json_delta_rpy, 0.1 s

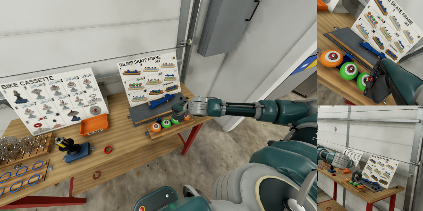R 425 -275 58, 0 0 -100, 100 5 0, 8, tips 18 30 107, 18 62 108, 7 44 68, -10 42 60, -21 40 54. Base. Head -23 48. Camera 124 -36 574, 62 -26 -74, -39 -92 0

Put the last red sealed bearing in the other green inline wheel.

{"arm": {"position": {"x": 0.4, "y": -0.5, "z": -1.9}, "grip": 0.06}}
